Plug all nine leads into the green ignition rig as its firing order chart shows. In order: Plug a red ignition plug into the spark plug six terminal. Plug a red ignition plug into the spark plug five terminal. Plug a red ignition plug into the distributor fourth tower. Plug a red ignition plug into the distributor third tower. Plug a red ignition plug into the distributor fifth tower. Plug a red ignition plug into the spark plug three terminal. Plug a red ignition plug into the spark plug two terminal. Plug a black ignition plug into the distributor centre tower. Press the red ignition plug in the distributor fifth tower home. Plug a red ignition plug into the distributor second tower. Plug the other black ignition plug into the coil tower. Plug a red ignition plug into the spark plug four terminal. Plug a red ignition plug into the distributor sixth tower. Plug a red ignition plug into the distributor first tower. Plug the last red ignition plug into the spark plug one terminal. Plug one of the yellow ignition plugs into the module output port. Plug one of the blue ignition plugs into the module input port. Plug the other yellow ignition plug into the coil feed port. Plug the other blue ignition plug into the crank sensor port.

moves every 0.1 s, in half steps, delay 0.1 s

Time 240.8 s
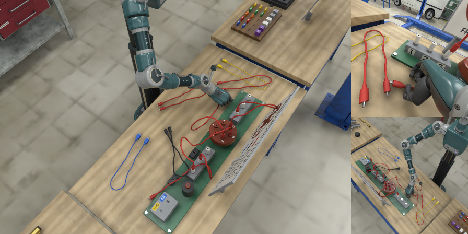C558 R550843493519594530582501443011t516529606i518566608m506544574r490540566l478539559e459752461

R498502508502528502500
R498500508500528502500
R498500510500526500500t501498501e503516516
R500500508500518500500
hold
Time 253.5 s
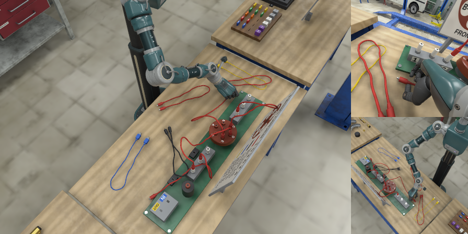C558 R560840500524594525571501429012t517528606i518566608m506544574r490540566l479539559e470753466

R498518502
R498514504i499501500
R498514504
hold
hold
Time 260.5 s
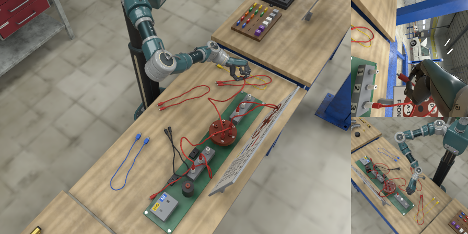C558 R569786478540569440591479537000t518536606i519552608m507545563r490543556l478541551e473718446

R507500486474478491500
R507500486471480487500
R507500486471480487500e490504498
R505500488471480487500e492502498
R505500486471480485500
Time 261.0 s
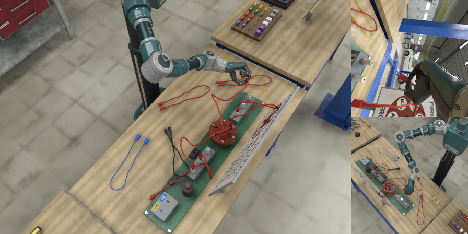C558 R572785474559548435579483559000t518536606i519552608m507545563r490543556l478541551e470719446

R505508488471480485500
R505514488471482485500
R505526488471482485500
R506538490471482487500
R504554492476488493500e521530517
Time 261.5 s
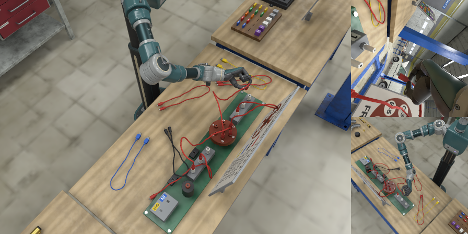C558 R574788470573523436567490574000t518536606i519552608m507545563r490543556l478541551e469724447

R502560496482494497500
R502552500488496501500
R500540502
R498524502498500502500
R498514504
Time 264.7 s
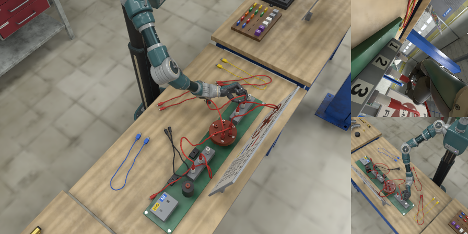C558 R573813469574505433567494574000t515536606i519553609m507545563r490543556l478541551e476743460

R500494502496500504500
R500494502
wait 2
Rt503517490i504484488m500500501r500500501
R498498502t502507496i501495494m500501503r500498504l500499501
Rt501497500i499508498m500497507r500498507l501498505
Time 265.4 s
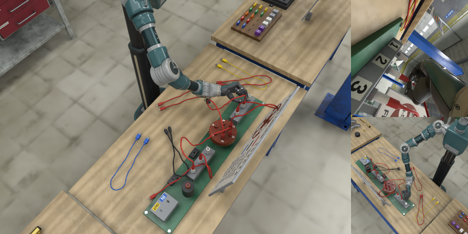C558 R573812469574506433567496574000t516536606i519553609m507545564r490542557l478541551e476742459

Rt501492501i499513499m500498510r500498508l501498508
R494496504t500491502i498513500
R488492507t500493502i499507501r500499503
R481484513t500498500r500500502
R475476517i500499500
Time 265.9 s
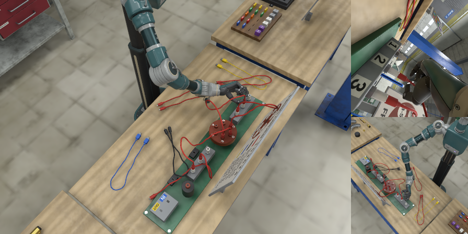C558 R571810470574506433567496574013t517527607i517567608m507543574r490540566l479539559e474741458

R471462525502502500500e481480479
R466452534504504500500e475474475
R444454541510504506500e459474472
R422462544519506513500e445474471
R412470540523506517500e441470471
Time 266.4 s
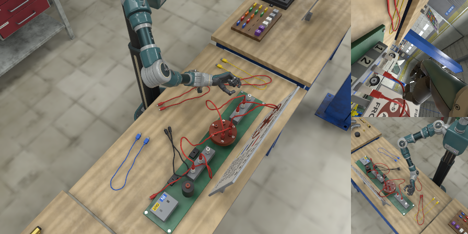C558 R557800479571515431570494571012t517528607i517566608m507543574r490540566l479539559e464735451

R412480534525506517500e441474477
R413490526527506519500e441472479
R413496522527506521500e439470481
R415496516527506521500e437466483
R416498512527506521500
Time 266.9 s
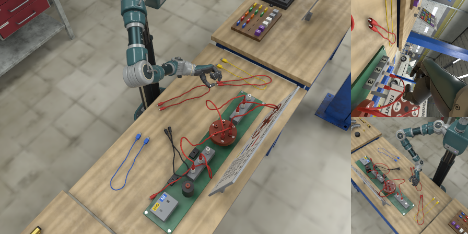C558 R533798485562545435575490565012t517528607i517566608m507543574r490540566l479539559e448727445

R422500508527504521500
R424500504529504523500
R428498501529504523500
R430498499529506521500
R430500495531506521500
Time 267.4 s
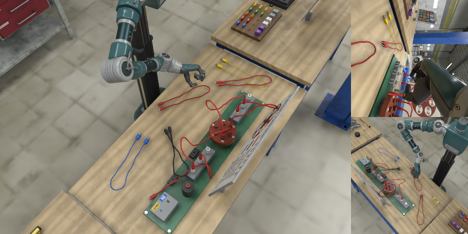C558 R512799486548571449580489559012t517528607i517566608m507543574r490540566l479539559e429716444

R430500491531504521500
R431500485531504521500
R433500481531504521500
R435500477529504521500
R437500473529504521500
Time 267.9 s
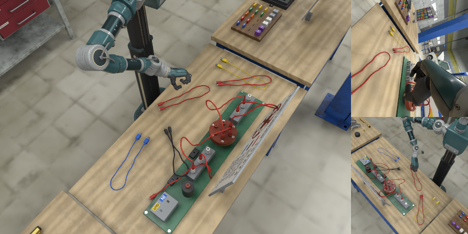C558 R493800482530591471584489553012t517528607i517566608m507543574r490540566l479539559e409701449

R440500467531504521500
R440500463531506521500
R444498461531506521500
R448498458531504521500e494464508
R454502452531504521500
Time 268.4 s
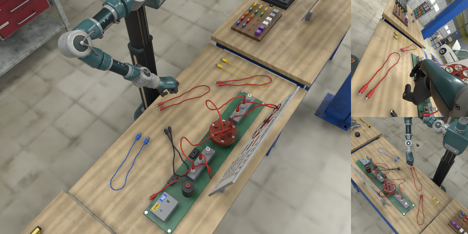C558 R478800473513599495588491546012t517528607i517566608m507543574r490540566l479539559e399693454

R459508446531506521500
R463518440531508519500
R467528435531508519500
R477544429527506519500
R485560427523506517500
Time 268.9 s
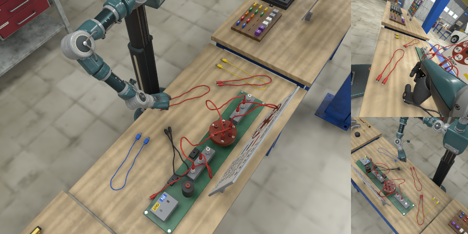C558 R466807456495596526592495538012t517528607i517566608m507543574r490540566l479539559e404696451

R497572428519506515500
R507578434513504511500
R514576447504502508500
R514566463498502504500
R511550477496500502500
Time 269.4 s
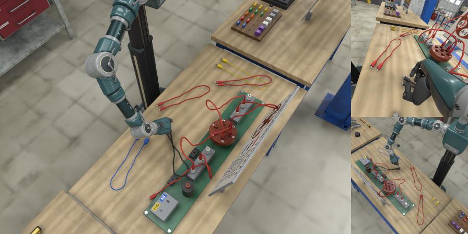C558 R467827440488592537594499534012t517528607i517566608m507543574r490540566l479539559e421716446

R507536486494500502500
R504524494
R500514500
R498506502
hold
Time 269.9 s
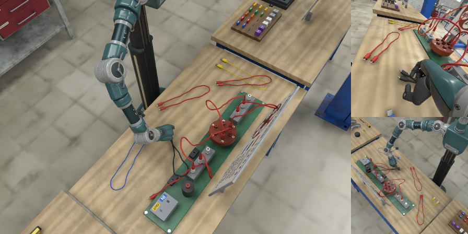C558 R468833437487593535594501534012t517528607i517566608m507543574r490540566l479539559e425722447

R500500502
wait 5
R500496504
hold
hold
hold
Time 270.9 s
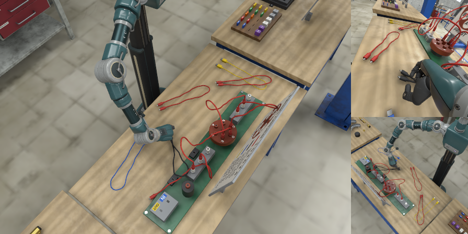C558 R468833437487593534594501534012t517528607i517566608m507543574r490540566l479539559e425722447

R510520508506498502500
R521540511510498504500
R518542509508500504500
R506530504
R498520502
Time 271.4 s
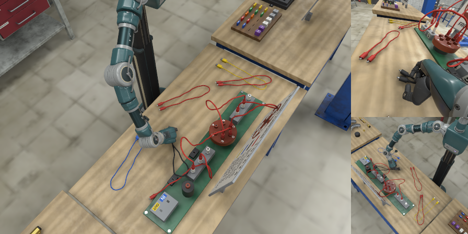C558 R472841439485590540594501535012t517528607i517566608m507543574r490540566l479539559e434732449

R496512504
R502508506
R506506506
R508506506
R510508508
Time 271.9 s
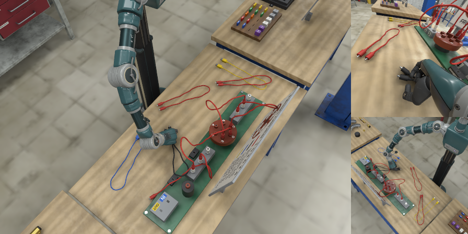C558 R472844439485591539594500534011t517528607i518564606m507543574r490540566l479539559e435735450

R508506510i499503502
R504506508i499504503
Ri499504503
R500502506
Ri499505504
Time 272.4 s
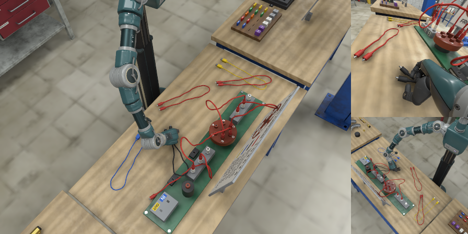C558 R474844439485591539594500534011t517528607i518564606m507543574r490540566l479539559e436736450

hold
Ri498506505
Rt500503500i499501504
R498504508t500505500i500497502
R498506508i500496501
R496506508t500504500i500496501
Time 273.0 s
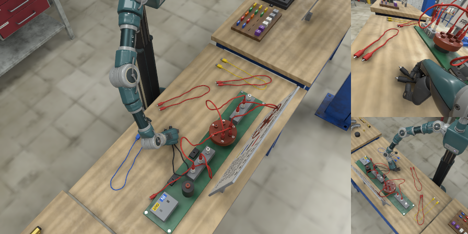C558 R474844439486591540594500534006t517531607i518561607m507543574r490540566l479539559e436736450

Ri499501501
Rt500502500i499503502
Rt500503500
Rt500503500
Rt500503500
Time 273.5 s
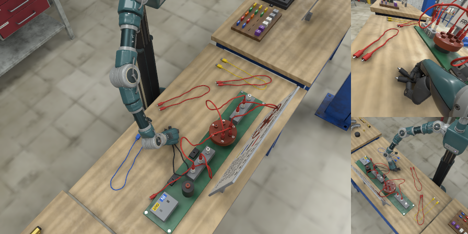C558 R474844440485591540594500534002t517535607i518560606m507543574r490540566l479539559e436736450

Rt500503500
hold
hold
Rt500499499
Rt501504497i501497500m500500499r500500499l500500499
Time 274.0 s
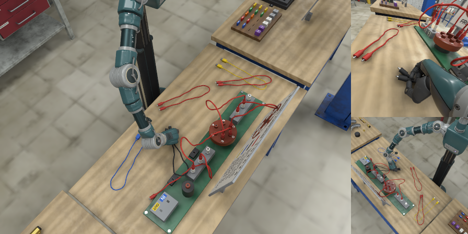C558 R474844439485591540594500534000t517538607i518560606m507543574r490540566l479539559e436736450

Rt502511493i502491497m500500497r500500497l500500498
R496504508502498494500t503516489i503486493l500500497
R496500508507498482500t502517489i502486493m500500497r500500497
R496500506509500478500m500500497r500500497l501500498
R498500506505500486500i503485492m500500497r500500497l501501498
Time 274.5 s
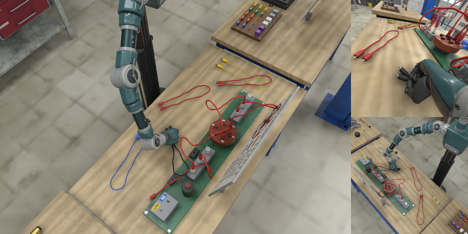C558 R474844440493590543593491535000t518540606i519559606m507543570r490540563l479539556e437740453

Rt502517488m500500497r500500497l501501498
Rm500500497r500500497l500500498
Ri503484491m500500497l500500498
Rm500500497r500501497l500500498
hold
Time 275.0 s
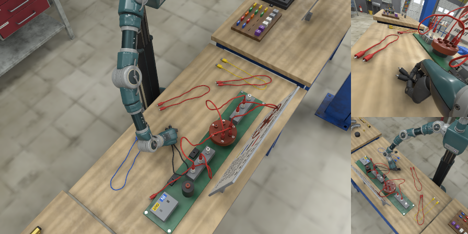C558 R474844440497590544593487535000t517540606i518558607m507543565r491540559l479540553e437741453

Rt503516490i503486492r499501499
Rt501506496i501495497m500500503r500499502l500500502
Rt500491500i499507500m499500508r500499506l500499505
Rt499485500i498512501m499500509r500499505
Rt499484502i498513502m500500503
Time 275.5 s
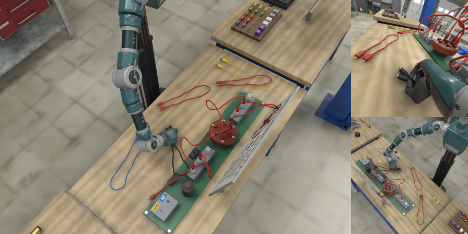C558 R474845440497590544593487535000t517536605i518560606m506543569r490540561l479539555e437741453

R500498504t500490502i499511502m500500502r500500502l500500502
Rt500493501i499507501m500500502r500500502
Rr500500502l500500502
R498500504t499495500r500500502
R500500506i499500500
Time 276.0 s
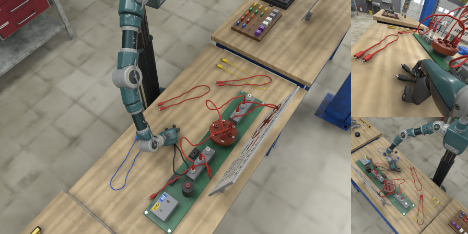C558 R475844440496590544593487535020t518524606i516574608m506543574r490540565l478539559e438741453

R502500506i500499500
R504498506i500498500
R504498506t498499501i500498500
R504498506i500498500
R506498508t498501500
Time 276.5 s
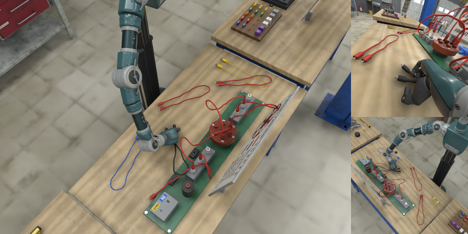C558 R476844441496590544593487535022t517521606i517572608m506543574r490540566l478539559e437740453

R508498508t498501500i500499500
R506498508t499502500
R504496506i500499501
R502492504t500502501
R500484504
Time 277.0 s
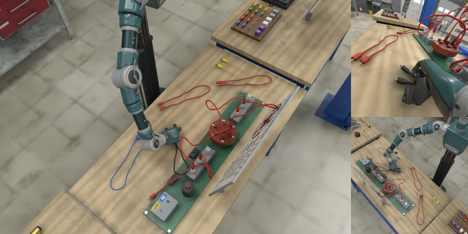C558 R477844441496590544593487535019t516523606i517570608m506543574r490540566l478539559e437739452

R496480504t501501500
R488484499i500500499
R484490497
R484494497
R488496499
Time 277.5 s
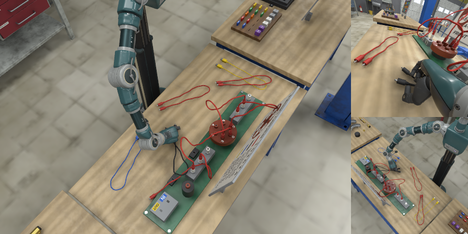C558 R475841440496590544593487535018t517524606i517570608m506543574r490540566l478539559e434736451

hold
R498498504
hold
hold
R500494508486502509500t501504500i501496500
R503492512477506515500t501504499i501496499m500500499
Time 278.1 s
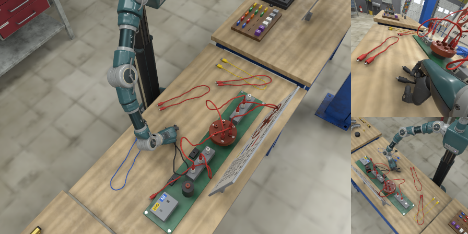C558 R474841440496590543593488535017t517524606i517570607m506543574r490540566l478539559e432733450

R502502508482506509500t500501500i500499500m500501500
R500518506t500502499i500497499
R502522502498500500500t500508497i501491497m500500498r500501498l500501498
R500518502t500499500i500499500m500500501r500501500l500500501
R498510502t500498501m500500501r500500501
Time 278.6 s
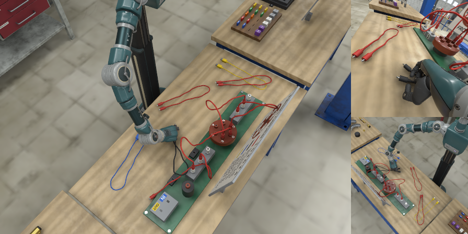C558 R474843441491594533594497533009t517529605i518564606m506544573r490540565l478539559e430731449

R498504504i499505502l501500501
hold
Ri499502501
Ri500502501
hold
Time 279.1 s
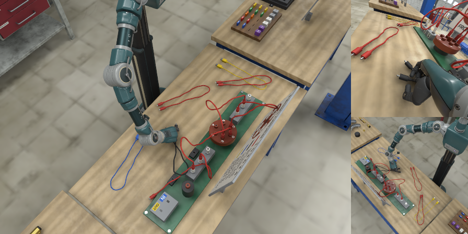C558 R474845441492594533594497533012t517528606i517566607m506544574r490540566l479539559e431733450

hold
hold
R500500504t500502500i500498500
R500500502t500505500i500495500
hold
